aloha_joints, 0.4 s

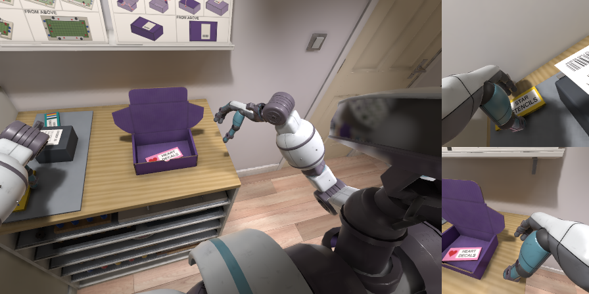R joints 54 25 -25 126 34 -91 60, 658 -32 1019, 3 50 -87, 100 -6 -1, 90, tips 21 3 153, 30 113 155, 6 113 154. L joints 67 76 -50 98 41 -96 105, 635 678 916, 0 3 -100, -7 -100 -3, 73, tips 21 -11 154, 30 -105 155, 6 -105 155. Torso joints 468. Base. Camera 80 272 1630, 59 -32 -74, -33 -93 14
[1.165, 1.319, -0.871, 1.713, 0.724, -1.671, 1.827, 0.62, 0.021, -0.011, 0.154, 0.030, -0.105, 0.155, 0.006, -0.105, 0.155, 0.947, 0.432, -0.442, 2.207, 0.594, -1.589, 1.042, 0.76, 0.021, 0.003, 0.153, 0.030, 0.113, 0.155, 0.006, 0.113, 0.154, 0.468, 0.000, 0.000, 0.000]

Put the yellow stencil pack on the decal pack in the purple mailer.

[1.150, 1.309, -0.875, 1.699, 0.714, -1.652, 1.834, 0.62, 0.021, -0.011, 0.154, 0.030, -0.105, 0.155, 0.006, -0.105, 0.154, 0.949, 0.430, -0.444, 2.203, 0.592, -1.589, 1.042, 0.75, 0.021, 0.003, 0.153, 0.030, 0.112, 0.154, 0.006, 0.113, 0.154, 0.468, 0.000, 0.000, 0.000]
